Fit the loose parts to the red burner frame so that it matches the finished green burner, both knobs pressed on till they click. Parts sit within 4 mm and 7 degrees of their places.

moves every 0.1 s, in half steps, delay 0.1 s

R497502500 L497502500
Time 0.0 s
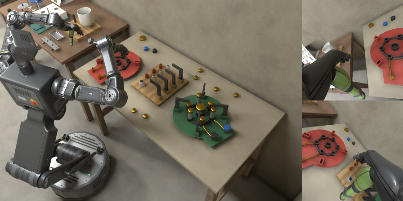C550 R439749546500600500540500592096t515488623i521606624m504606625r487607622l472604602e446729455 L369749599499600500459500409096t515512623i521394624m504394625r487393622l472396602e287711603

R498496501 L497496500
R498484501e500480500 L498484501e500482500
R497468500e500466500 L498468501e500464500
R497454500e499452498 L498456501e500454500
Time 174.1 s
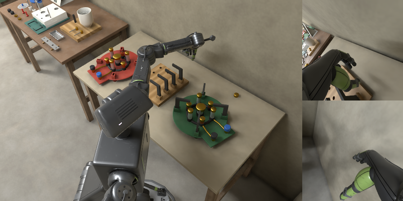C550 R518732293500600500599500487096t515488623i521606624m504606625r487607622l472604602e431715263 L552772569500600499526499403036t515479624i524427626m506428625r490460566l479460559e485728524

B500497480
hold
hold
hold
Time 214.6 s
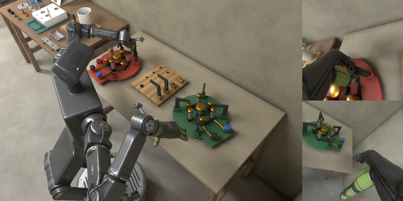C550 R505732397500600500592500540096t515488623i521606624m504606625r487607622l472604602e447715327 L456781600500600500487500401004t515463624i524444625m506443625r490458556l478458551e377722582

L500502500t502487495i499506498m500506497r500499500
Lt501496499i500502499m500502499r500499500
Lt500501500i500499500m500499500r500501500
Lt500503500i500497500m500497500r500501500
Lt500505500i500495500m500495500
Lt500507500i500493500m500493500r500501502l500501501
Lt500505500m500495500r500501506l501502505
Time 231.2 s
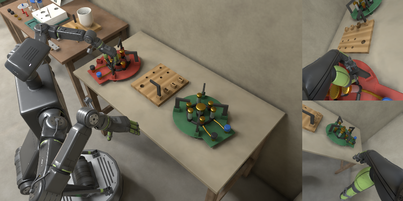C550 R457732406500600500592500540096t515488623i521606624m504606625r487607622l472604602e399715336 L423780572500600500401500514009t514466625i525443625m506442625r489457556l478459551e325727591

Lm500494500r500502506l501502505
Li499496500r500501504l500501504
Lt500501500r501503504
Lr500501505l501501504
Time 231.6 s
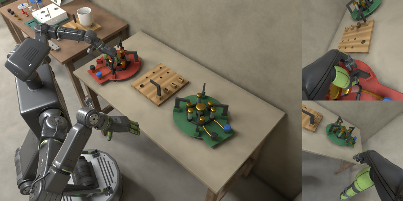C550 R457732406500600500592500540096t515488623i521606624m504606625r487607622l472604602e399715336 L423781572500600500401500514021t515471625i524435625m506435625r490459560l478460555e325727591

Ll501501504
Lr500499503l501501504
hold
Lr500500501l500500501
hold
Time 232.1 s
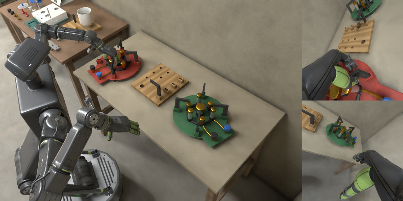C550 R457732406500600500592500540096t515488623i521606624m504606625r487607622l472604602e399715336 L423781572500600500401500514021t515472625i524435625m506435625r490460566l479461560e325727591

hold
L500474500
L502448499t500499500
L512438489500496500500
L529442479500490500500
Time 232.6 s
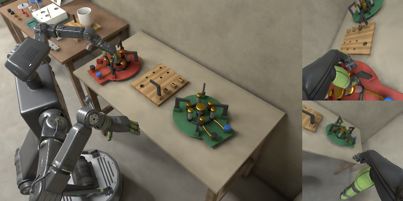C550 R457732406500600500592500540096t515488623i521606624m504606625r487607622l472604602e399715336 L424773572500600500401500514021t515471625i524435625m506435625r490460566l478461560e325726591

L560452460500480500500
L588464440500470500500
L603480427500464500500e633452494
L608492424500462500500
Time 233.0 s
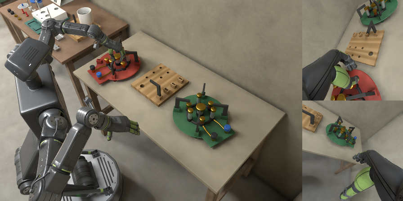C550 R457732406500600500592500540096t515488623i521606624m504606625r487607622l472604602e399715336 L438763562500600500400500497020t515471625i524435625m506435625r490460566l478461560e340721592

L609498425500460500500
L609502425500460500500
L608504424500462500500e642472431
L606504425499462498500e633478418
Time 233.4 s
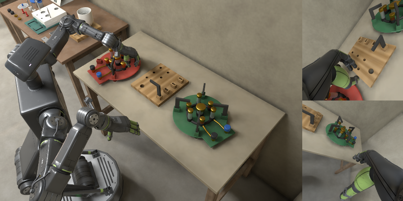C550 R457732406500600500592500540096t515488623i521606624m504606625r487607622l472604602e399715336 L461763545499600500405499468020t515471625i524435625m506435625r490460566l478461560e371713585

L607506427500460497500e626488404
L606510428502462499500e617502392
L593522434500466500500e600514392
L578532445499470498500e579520400
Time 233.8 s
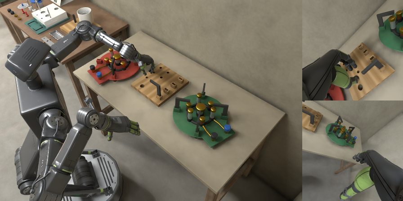C550 R457732406500600500592500540096t515488623i521606624m504606625r487607622l472604602e399715336 L484764529499600500418500443020t515471625i524435625m506435625r490460566l478461560e399710564

L553540465500480497500
L529536482500488497500
L510524497
hold
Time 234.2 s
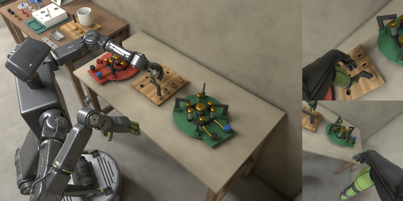C550 R458732406500600500592500540096t515488623i521606624m504606625r487607622l472604602e399715336 L494771521500600500426500433020t515471625i524435625m506435625r490460566l478461560e411715548

hold
hold
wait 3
L495500503
hold
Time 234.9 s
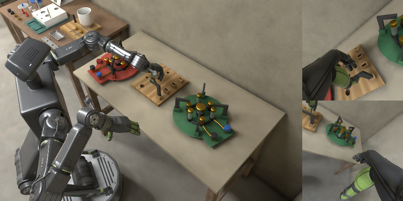C550 R457732406500600500592500540096t515488623i521606624m504606625r487607622l472604602e399715336 L494772521500600500426500433020t515471625i524435625m506435625r490460566l478461560e411716547

hold
L498502501
hold
L498510501
L496522505500502500500
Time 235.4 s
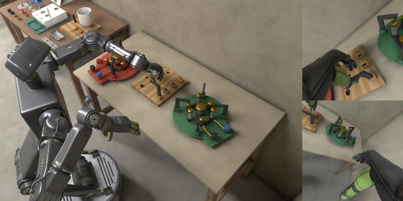C550 R457732406500600500592500540096t515488623i521606624m504606625r487607622l472604602e399715336 L494772522500600500426500433020t515471625i524435625m506435625r490460566l478461560e411715548

L496534505
L496536505
L497536502t500494500i500505500m500504500
L498532501
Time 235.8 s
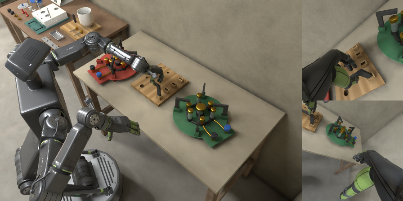C550 R457732406500600500592500540096t515488623i521606624m504606625r487607622l472604602e399715336 L494778522500600500426500433020t515471625i524435625m506435625r490460566l478461560e411719549

L498524501t500494500i500505500m500504501
L498512501t500495500i500505500m500504501
Lt500495500i500505500m500505500
Lt500500499i500501500m500506500
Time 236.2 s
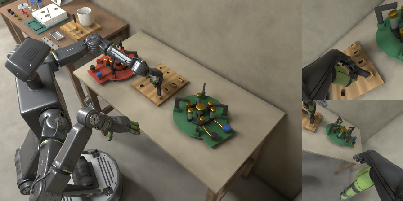C550 R457732406500600500592500540096t515488623i521606624m504606625r487607622l472604602e399715336 L494782522500600500426500433008t515464625i524441626m506440626r490460566l478461560e411721549

Lt500496499i499502499m500502499
Lt501489496i499505498m500504497r500500499l501500499
Lt502481494i498508497m500506496r500500497l501500497
L498500501t502478492i498510497m499509496
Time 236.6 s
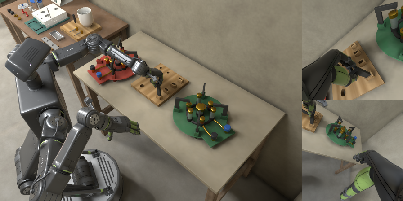C550 R457732406500600500592500540096t515488623i521606624m504606625r487607622l472604602e399715336 L494782522500600500426500433006t515464625i524443626m506443626r490460566l479461560e411721549

L498492501t502480492r500500497l501500497
L498484501t502481493i498510496m499509496r500500497l501499497
L498472501
L498466501r500500497l500500498
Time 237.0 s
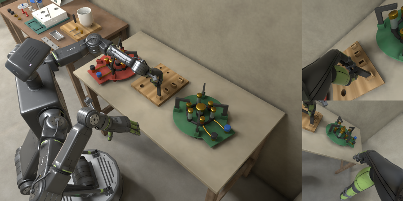C550 R458732406500600500592500540096t515488623i521606624m504606625r487607622l472604602e399715336 L494781522500600500426500433004t515462624i524443626m506442626r490460562l479461556e411721549

L498460501l500500498e498472497
L497464502r500499497l500500498
L497470500
L497480500
